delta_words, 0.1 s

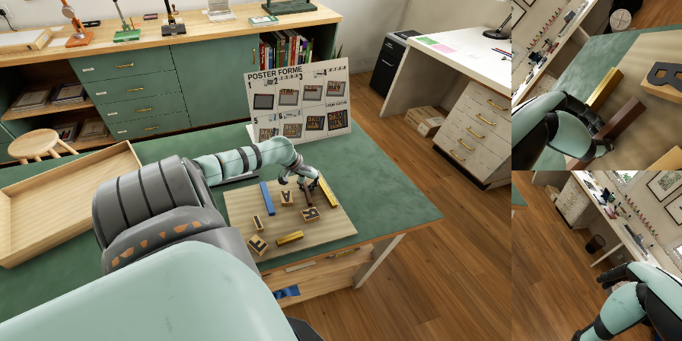R 461 414 -85, 0 100 0, 88 0 48, 81, tips 13 -10 103, 18 89 104, 3 90 105. L 150 649 514, 0 100 0, -100 0 -9, 11, tips 13 -27 105, 18 -51 105, 3 -50 106. Base. Head 61 46. Camera 1475, -2 73 68, 100 3 0

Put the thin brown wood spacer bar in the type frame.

R right 0 tipaway 0 L right 0 close 11t500499500i500505500m500503500 B500500500
